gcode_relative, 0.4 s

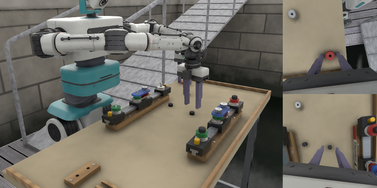R 534 104 52, 2 8 -100, 97 -26 0, 50. L 314 484 13, 0 0 -100, -100 1 0, 56. Base. Camera 930 -832 463, -54 77 -34, 82 58 -1

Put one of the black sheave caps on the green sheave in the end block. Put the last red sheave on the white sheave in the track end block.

T1 G91 G1 X1.2 Y0.9 Z-30.6 A0.0 B0.0 C0.0 S39.8
